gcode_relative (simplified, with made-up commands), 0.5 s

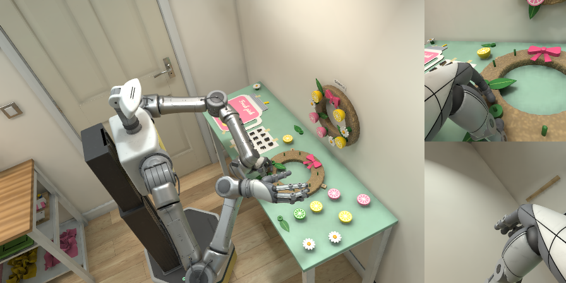R 480 -542 425, 99 -10 -8, -7 -93 37, 104, tips 9 -10 133, 25 112 135, 7 113 135, -11 113 131. L 543 -198 29, 30 -24 -92, -70 -71 -4, 19, tips 16 -26 122, 17 -75 124, 7 -47 75, -11 -44 68. Base. Camera 155 -1113 1301, 13 71 -70, 90 -37 -21

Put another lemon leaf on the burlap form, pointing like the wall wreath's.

T2 G91 G1 X4.8 Y11.7 Z36.9 A-0.4 B0.1 C1.7 S21.1
T2 M100 (middle) 0.0 0.1 2.5
T2 M100 (ring) 0.0 0.3 2.0
